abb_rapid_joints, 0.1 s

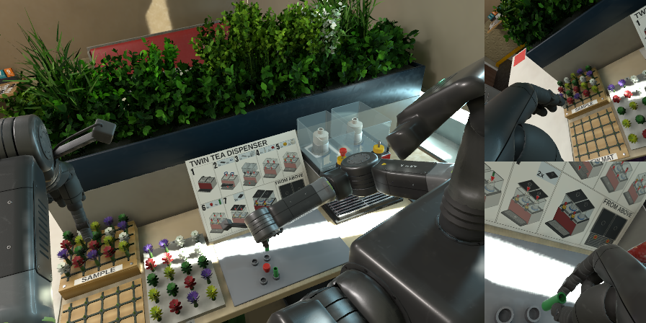R joints 71 -4 -95 79 39 -105 123, 462 58 882, 3 -2 -100, 76 -65 4, 1, tips 15 36 124, 16 58 126, 7 45 63, -10 41 56, -22 41 51. L joints 10 114 21 94 111 -80 12, 378 465 1313, 0 0 -100, -100 0 0, 96, tips 15 12 123, 21 -106 124, 4 -106 125, -13 -107 122, -28 -104 102. Torso joints 345. Base. Camera -143 393 1670, 74 -36 -56, -51 -85 -13
T_ROB_R: MoveAbsJ [71.3,-4.0,-94.7,78.7,39.2,-105.5,122.8], vmax, fine, tool0;
T_ROB_R: g_MoveTo 0.9;
T_ROB_R: Set_thumb [15.4,35.7,124.2];
T_ROB_R: Set_index [15.8,58.2,125.5];
T_ROB_R: Set_middle [6.7,44.8,63.1];
T_ROB_R: Set_ring [-10.2,41.3,56.3];
T_ROB_R: Set_little [-21.7,41.3,51.1];
T_ROB_L: MoveAbsJ [10.0,114.2,20.7,93.7,110.9,-80.1,11.9], vmax, fine, tool0;
T_ROB_L: g_MoveTo 96.0;
T_ROB_L: Set_thumb [15.0,12.0,123.1];
T_ROB_L: Set_index [21.1,-105.6,124.2];
T_ROB_L: Set_middle [4.0,-106.2,125.3];
T_ROB_L: Set_ring [-12.6,-106.9,121.5];
T_ROB_L: Set_little [-28.1,-104.4,102.2];
Set_torso [344.6];
Set_base [0.0,0.0,0.0];

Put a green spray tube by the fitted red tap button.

T_ROB_R: MoveAbsJ [76.2,1.9,-92.0,86.2,42.2,-106.4,118.2], vmax, fine, tool0;
T_ROB_R: g_MoveTo 0.2;
T_ROB_R: Set_thumb [17.0,47.5,120.3];
T_ROB_R: Set_index [17.2,46.2,121.5];
T_ROB_R: Set_middle [6.7,44.8,62.7];
T_ROB_R: Set_ring [-10.2,43.3,55.3];
T_ROB_R: Set_little [-21.2,40.8,51.0];
Set_base [0.1,0.0,0.0];
